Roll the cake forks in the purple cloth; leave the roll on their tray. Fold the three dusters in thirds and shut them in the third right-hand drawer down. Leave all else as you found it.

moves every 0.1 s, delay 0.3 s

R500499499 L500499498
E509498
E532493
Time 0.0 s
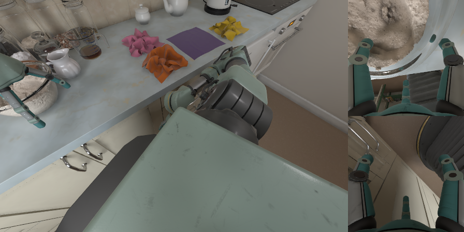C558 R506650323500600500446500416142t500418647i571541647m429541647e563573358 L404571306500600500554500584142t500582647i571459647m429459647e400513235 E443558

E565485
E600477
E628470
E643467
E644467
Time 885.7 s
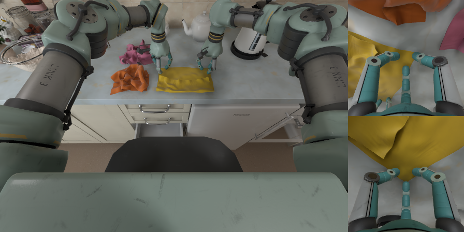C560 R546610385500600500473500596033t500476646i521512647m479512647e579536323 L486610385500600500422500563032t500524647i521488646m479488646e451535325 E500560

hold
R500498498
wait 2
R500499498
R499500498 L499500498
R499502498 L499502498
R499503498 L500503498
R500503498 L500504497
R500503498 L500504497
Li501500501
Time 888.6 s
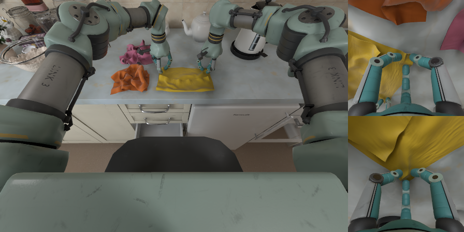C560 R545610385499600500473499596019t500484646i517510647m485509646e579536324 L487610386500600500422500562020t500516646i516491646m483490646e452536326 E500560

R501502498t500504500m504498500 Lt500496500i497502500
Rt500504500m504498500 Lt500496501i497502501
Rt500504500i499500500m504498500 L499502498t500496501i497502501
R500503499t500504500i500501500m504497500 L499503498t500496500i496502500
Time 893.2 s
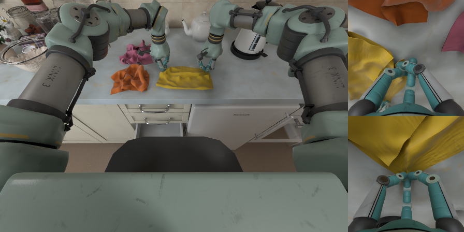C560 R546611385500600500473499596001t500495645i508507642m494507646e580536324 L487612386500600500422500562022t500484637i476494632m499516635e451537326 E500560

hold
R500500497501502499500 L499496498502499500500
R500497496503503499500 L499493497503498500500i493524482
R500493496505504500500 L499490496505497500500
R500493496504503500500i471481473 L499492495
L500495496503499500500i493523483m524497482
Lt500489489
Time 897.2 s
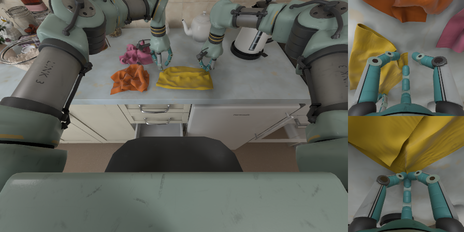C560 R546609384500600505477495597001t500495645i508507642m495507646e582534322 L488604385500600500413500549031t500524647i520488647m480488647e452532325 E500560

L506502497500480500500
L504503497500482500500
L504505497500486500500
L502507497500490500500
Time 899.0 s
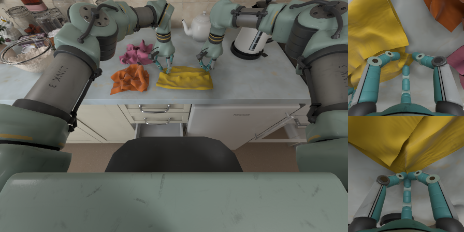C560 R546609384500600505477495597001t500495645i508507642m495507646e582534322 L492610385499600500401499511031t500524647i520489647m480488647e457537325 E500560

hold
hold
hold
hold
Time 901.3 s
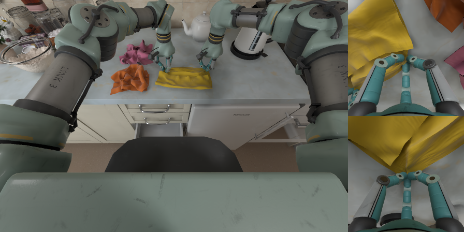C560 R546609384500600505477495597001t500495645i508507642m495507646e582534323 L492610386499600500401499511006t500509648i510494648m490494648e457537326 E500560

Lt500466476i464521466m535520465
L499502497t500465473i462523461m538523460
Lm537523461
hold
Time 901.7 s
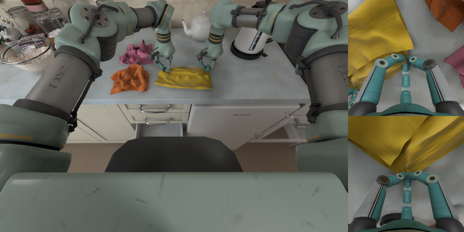C560 R546609384500600505477495597001t500495645i508507642m495507646e582534323 L492610386500600500401500511004t500508647i509494647m492494647e457537325 E500560

hold
hold
hold
hold
L499503497
hold
L499502497
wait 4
R499495497503501500500 L498498496503500500500
R499492496505502500500 L498494495506501500500
R499488495507502500500 L497490493509501499500
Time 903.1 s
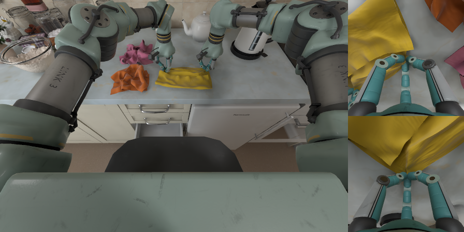C560 R546609384500600505477495597001t500495645i508507642m495507646e582534323 L492610386499600500401499511003t500507647i509493646m492494647e457537325 E500560

R499488494508502501500 L498488492509501499500
R499488492510503501500 L497488491511501499500
R499490490511504501500 L498490490512501500500
R499490489512504501500 L498492489513501500500
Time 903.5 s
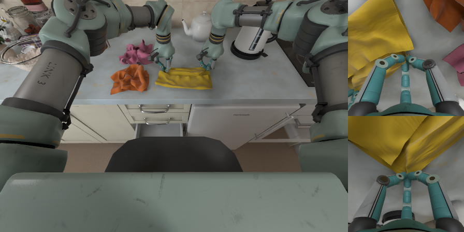C560 R546606383500599512479489597001t500495645i508507642m495507646e586530320 L492608384500600509401499512003t500507647i509493646m492494647e449531325 E500560

R499491488512504501500 L498493489513501501500
R500490488512504501500 L498493489513502501500
R499491488512504501500 L498493489514502501500
R499493487513503501500 L499495488513502500500
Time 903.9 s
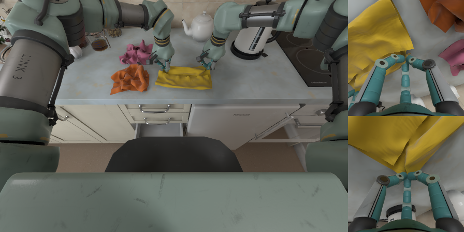C560 R546603381500597525484475595000t500495645i508507642m495507646e593526317 L491605382500597523401497513003t500507647i509494646m492494647e441525324 E500560

R499497486513503502500 L499497488513502500500
R499499485513503502500 L499499487513502501500i462523462e491498498
R500500484512504502500 L499499487514502501500e489503499
R499500484512504502500 L499500487514502501500e490510501
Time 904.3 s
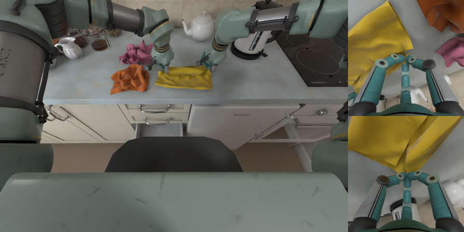C560 R545601377500592540488461591000t500495645i508507642m495507646e599523314 L491604379500592538401494515003t500507647i509494646m492494647e436520322 E500560

R499500484512503502500 L499500488513501501500e489512501
R499502485512503501500 L498502489512501501500e493513502
R499505486511502501500 L498503489512501501500e495513502
R500506487511502501500 L499505489511502501500e497512502
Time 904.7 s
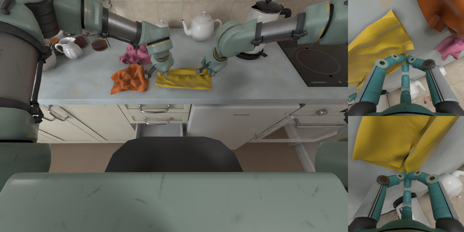C560 R545601372499584554493446584000t500495645i508507642m495507645e603523312 L491604375500584554402490515003t500507647i509494646m492494647e432521322 E500560

R499507487511501501500 L499505489511502501500e500514503
R499507487511501501500 L499505489511501502500e501513503
R499506488510501501500e502514502 L499504489510501502500e501513503
R499504491507501501500 L499502492507501501500e501510502
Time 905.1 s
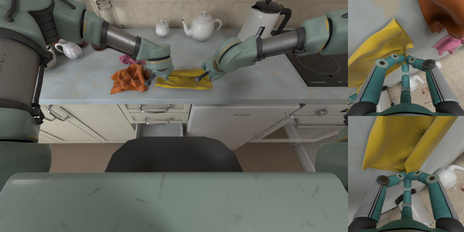C560 R545603369500577564496436577000t500495645i508507642m495507645e606527311 L491605372500577564402487516003t500507647i509494646m492494647e431525322 E500560

R499501495504501501500
hold
hold
hold
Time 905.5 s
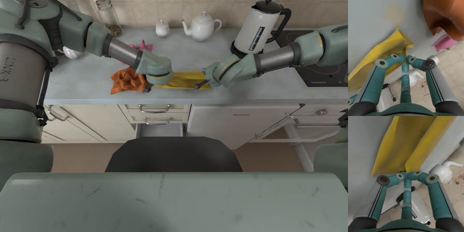C560 R545605366499571571497429571000t500495645i508507642m495507645e607531311 L491606370500571571403484516003t500507647i509494646m492494647e431528323 E500560

hold
hold
L500499500
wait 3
Rt500529477m534476464 L499498499t500467474i463523463m536523462
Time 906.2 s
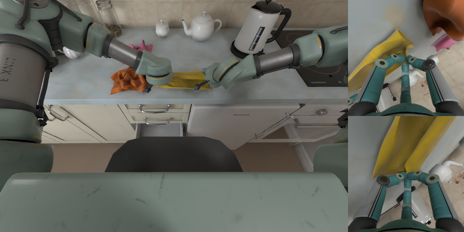C560 R545605366499571571498429571000t500495645i508507642m495507645e607531311 L491606370500571571403484516003t500507647i509494646m492494647e431528323 E500560

R499498499t500520485i479486483m525481476 Lt500477483i471518475m528518474e496506500
Rt500499496i496496497m504493493 L499497499t500498495i492506493m507506492
R499497499t500484501i510504504m487503501 Lt500514500i509496500m490496500e496511501
Rt500483502i512507505m484506502 L499497499t500516501i511494501m487494501
Rt500484502i514508505m483507503 L499497499t500516501i513492502m486492502
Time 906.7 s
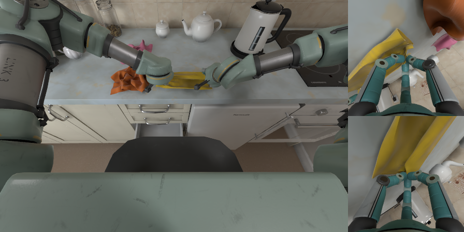C560 R545605366499571571498429571001t500493645i508505642m495506645e607531311 L491606370500571571403484516004t500509646i509494646m492494646e430529323 E500560

Rt500494501i506503502m492504502 Lt500506500m493496501
Rt500499500m498501500 L500498499m498499500
R500498499t500502500 Lt500498500i504498501
Ri499500500 Lm501500500
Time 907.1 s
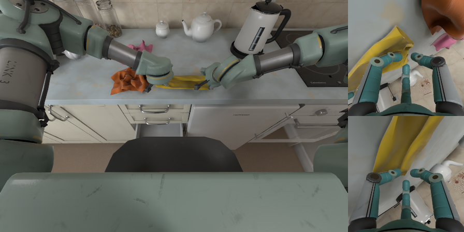C560 R545605366499571571498429571033t500475647i521512647m479512647e607531311 L491606370500571571403484516032t500525646i520488646m479488647e429531323 E500560

Li499501500
R499498498 Li497502500
hold
hold
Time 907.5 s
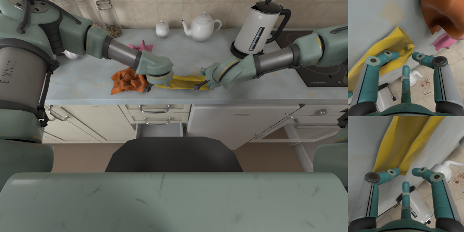C560 R545605366499571571498429571031t500477647i520512647m479512646e607531311 L491606370500571571403484516032t500523646i522487647m480488646e429530323 E500560

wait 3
R500494498498500499500 L499493497498500500500
R500490496495499499500 L498488495496501501500
R500485495493499499500 L498483495494502502500
R500485495492499499500 L497484495492502502500
R500486501490499499500 L498485499489502502500
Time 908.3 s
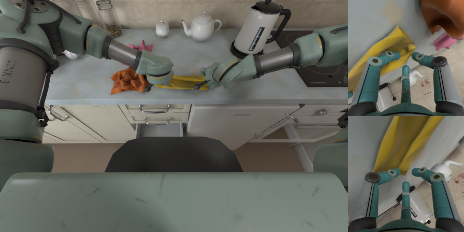C560 R545604366500571570497430571031t500477647i520512647m479512646e607529311 L491605370500571570403484516030t500523646i520488647m480488646e429529323 E500560

R501488506487500499500 L498488504486503501500
R500489511485500500500 L498489508485503501500
R500490512484500500500 L498490509484504501500
R500490512484500500500 L498489508484504501500
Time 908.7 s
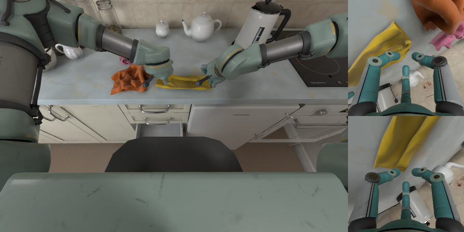C560 R546600366500580560496440580031t500477647i520512647m479512646e606523310 L490600369500580560404484521030t500523646i520488647m480488646e427525322 E500560

R501489511483500500500 L498489508484504501500
R501489511483500500500 L499489508484503501500
R500489511484500500500 L499490508484503502500
R500490512484500500500 L499490508484504502500
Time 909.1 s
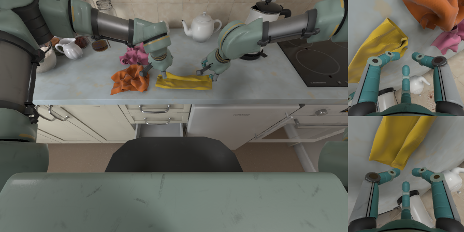C560 R546598369500589546496454589031t500477647i520512647m479512646e603518310 L490598372501589546405487527030t500523646i520488647m480488646e427523321 E500560

R501491511484500500500 L498490509484504502500
R501491511483500500500 L498490509484504501500
R500491510484500500500 L499490508484503501500
R499493507489500500500 L500493504489503500500
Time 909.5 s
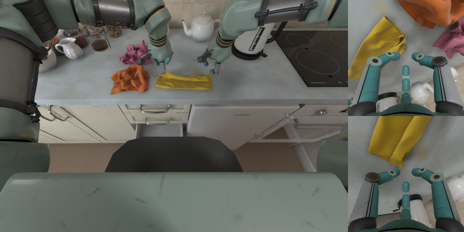C560 R546594373500596527496473596031t500477647i520512647m479512646e597517313 L489595374500596528406491533030t500523646i520488647m480488646e431522322 E500560

hold
L499498498
hold
R500498498
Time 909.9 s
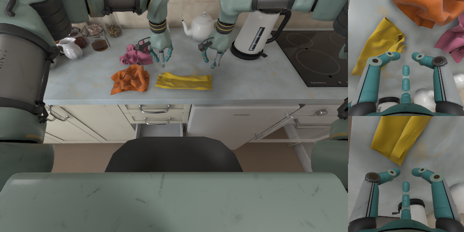C560 R547592376500599510496490599031t500477647i520512647m479512646e591518316 L489592377500599511408496538030t500523646i520488647m480488646e437522322 E500560

R500499499t500496500i504502500m497502500 L499499499t500504500i504498500m496498500
R496503500498500500500t500487500i511506500m489506500 L502503501498501501500t500513500i511494500m489494500
R491506500496501500500t500483500i515508500m485508500 L506507502495502501500t500517500i515491500m485491500
R487509501494501500500m488507500 L509510503493504500500m488493500
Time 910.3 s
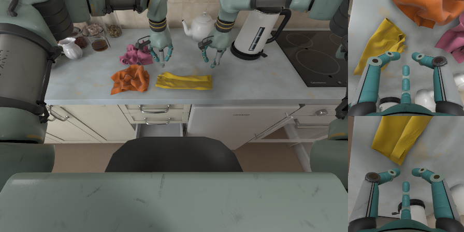C560 R547592376500599510496490599032t500476647i520512647m479512646e591518316 L489592377500599511408496538032t500524646i521488647m479488647e437522323 E500560

R486510501493501500500 L510510503493504500500
R487510501493501500500 L509509502494504500500
R486510500493501500500 L509509501494504500500
R486509500494501500500 L509510501493504500500
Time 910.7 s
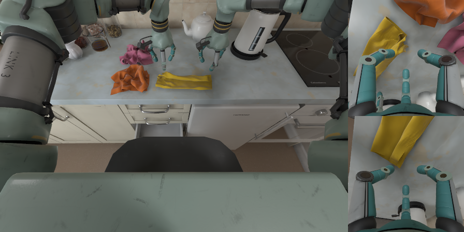C560 R544595376500600505497495600063t500460647i534519647m466519647e586520319 L491595378500600505409498541063t500540646i534480647m466480647e444526324 E500560

R486509500494501500500 L509510502493504500500
R486509501494501500500 L509511502493504500500
R488510501494501500500e476523509 L509510502494504500500
R491511500495501500500 L506511500
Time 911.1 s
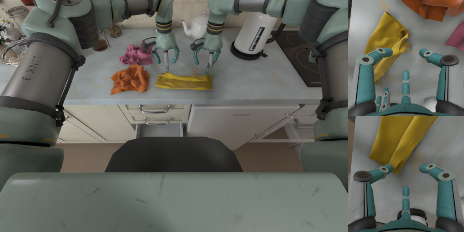C560 R539599377500600496498504600066t500459647i535520647m464520646e579524322 L495599379500600495411502546066t500541646i536479647m465479647e453530325 E500560

R496512498 L503511497497501500500
R499512497498500500500 L500512496
R499513496 L499512494498500500500
R499510493497500500500 L498510492498500500500
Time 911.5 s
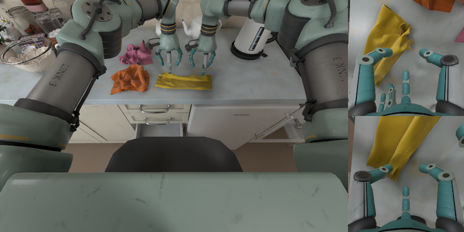C560 R535603377500599489499511599066t500459647i535520647m464520646e573530324 L498603380500599489413505549066t500541646i536479647m465479647e462536324 E500560

R499506490496500500500 L498507488496500500500
R500502486495500500500e500510501 L499503485495500500500
R500500483495500499500e503510500 L499500482495500500500
R501498482496500499500 L499498480496500500500
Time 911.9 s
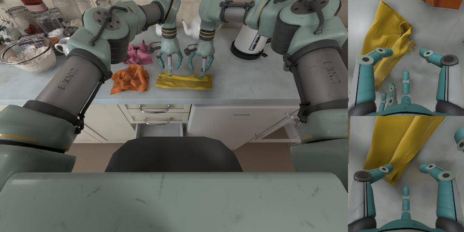C560 R535607376500599487499513599066t500459647i535520647m464520646e572533324 L498606379500599487413506549066t500541646i536479647m465479647e463539325 E500560

R500498482496500500500 L498497480496500500500
R500498483 L498498481
R499498484 L498499482
R499499486 L499499482
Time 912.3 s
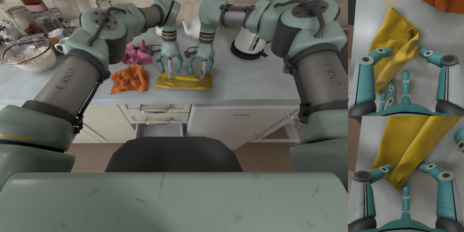C560 R536607370500598481499519598066t500459647i535520647m464520646e575534324 L498607373500598481413509548066t500541646i536479647m465479647e459537325 E500560

R500499486 L499499483
R500500486 L499499483
R500499487 L499500484
R500499490 L499499488
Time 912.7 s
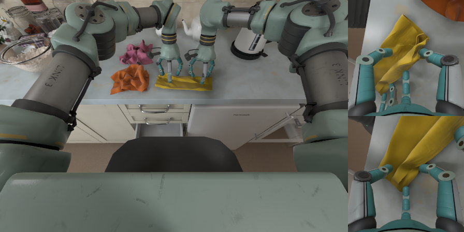C560 R535607365500598480499520598066t500459647i535520647m464520646e579533323 L498607367500598480413510548066t500541646i536479647m465479647e453535325 E500560

L499499493
hold
hold
hold
